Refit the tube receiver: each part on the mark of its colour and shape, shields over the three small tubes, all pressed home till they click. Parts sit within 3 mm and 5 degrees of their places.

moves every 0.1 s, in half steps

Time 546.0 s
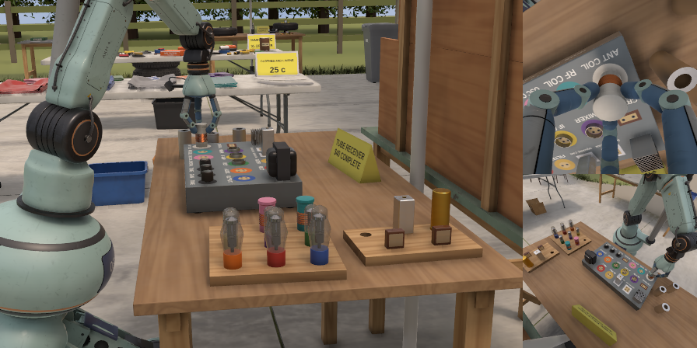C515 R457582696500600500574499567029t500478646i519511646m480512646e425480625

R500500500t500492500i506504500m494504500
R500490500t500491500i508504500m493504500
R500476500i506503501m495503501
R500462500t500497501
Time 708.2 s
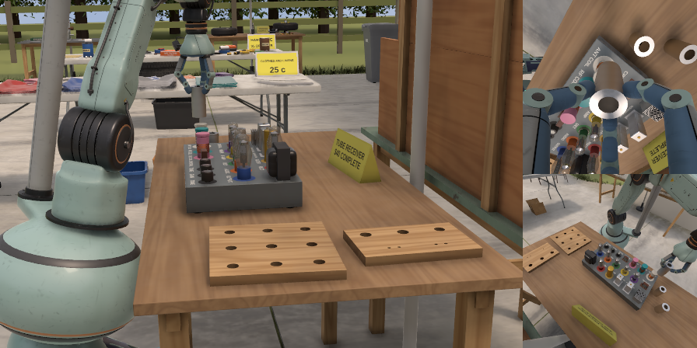C515 R457555700500600500596500528034t500474645i521512645m479512645e438482615

R549490406
R548490408
R547488410
R546490408
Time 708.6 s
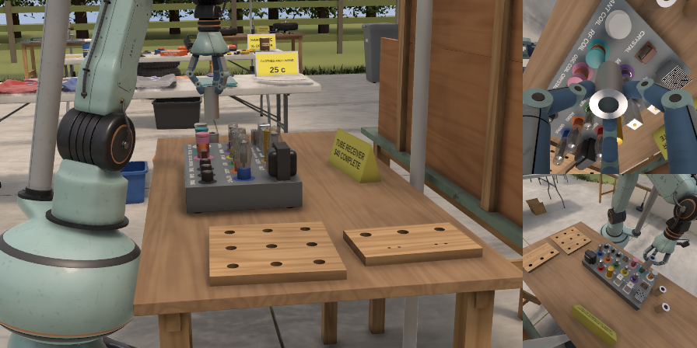C515 R467552680500600500596500528034t500474645i521512645m479512645e438475599

R547490406
R549490406
R548492408
R547496412
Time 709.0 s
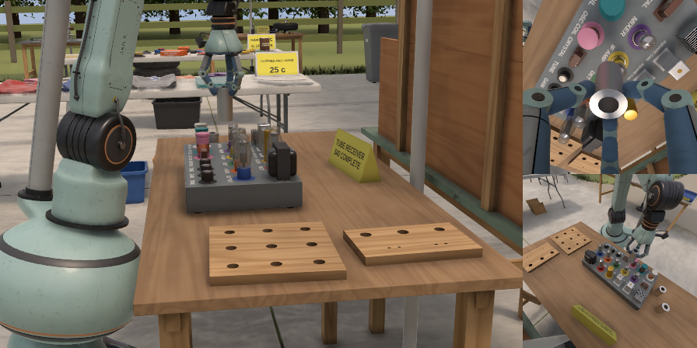C515 R478551659500600501596500528034t500474645i521512645m479512645e434471585

R543502417499500502500
R531510441m514491494
R519516466498500499500
R509512486
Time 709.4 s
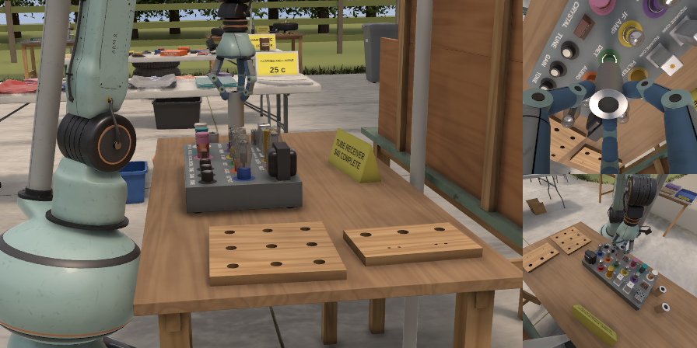C515 R485552646499600501596500528034t500474645i521512645m479512646e430470580

hold
hold
hold
R500514500499500497500
